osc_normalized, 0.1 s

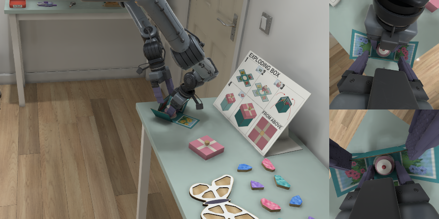R 312 -18 18, -28 29 -91, 72 69 0, 62. L 286 9 88, 27 -29 -92, -72 -69 0, 87. Base. Camera -235 -1493 956, 28 81 -51, 96 -28 8

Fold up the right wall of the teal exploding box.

[0.000, 0.000, 0.000, 0.000, 0.000, 0.000, -0.32, 0.000, 0.000, 0.000, 0.000, 0.000, 0.000, -1.00, 0.000, 0.000, 0.000]
